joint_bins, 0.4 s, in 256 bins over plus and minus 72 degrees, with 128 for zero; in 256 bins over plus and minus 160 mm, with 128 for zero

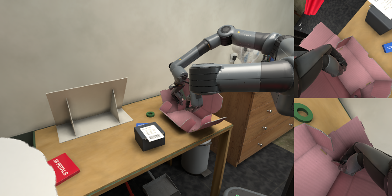R joints 95 45 -117 75 -89 68 -100, 572 -189 65, -40 -5 -91, 74 -60 -29, 0, tips 17 36 123, 24 50 124, 6 51 123, -14 43 56. L joints 81 39 -85 114 81 -76 -131, 490 -45 117, 47 -42 -78, 57 -53 63, 0, tips 16 -42 121, 24 -50 124, 6 -50 123, -13 -51 121. Torso joints 615. Base. Camera 291 859 592, 41 -82 -41, -90 -43 -3

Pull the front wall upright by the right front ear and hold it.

128 128 128 128 128 128 128 0 128 128 128 128 128 128 128 128 128 128 128 128 125 157 125 151 112 129 125 1 126 143 135 129 119 133 128 124 130 128 128 128 128 128 128 128
